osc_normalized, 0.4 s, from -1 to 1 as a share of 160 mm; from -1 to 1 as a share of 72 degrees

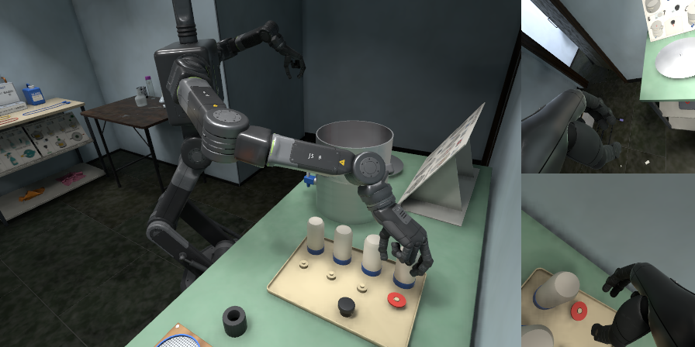R 493 -648 124, -9 -10 -99, 74 -67 -1, 50, tips 15 14 125, 24 79 125, 6 79 126, -10 40 66, -21 39 60. L 384 330 340, 0 0 -100, -100 0 0, 26, tips 15 -26 124, 24 -67 125, 6 -67 125, -10 -41 66, -21 -39 60. Base. Camera 220 -1144 641, -2 88 -48, 100 -2 -8

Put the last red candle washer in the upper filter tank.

[0.001, -0.065, -0.252, -0.005, -0.001, -0.012, -0.04, 0.000, 0.000, 0.000, 0.000, 0.000, 0.000, 0.000, 0.000, 0.000, 0.000, 0.000, 0.000, 0.000, 0.000, 0.000, 0.000, 0.000, 0.000, 0.000, 0.000, 0.000, 0.46, 0.000, 0.000, 0.000, 0.000, 0.000, 0.000, 0.000, 0.000, 0.000, 0.000, 0.000, 0.000, 0.000, 0.000, 0.000, 0.000, 0.000, 0.000]
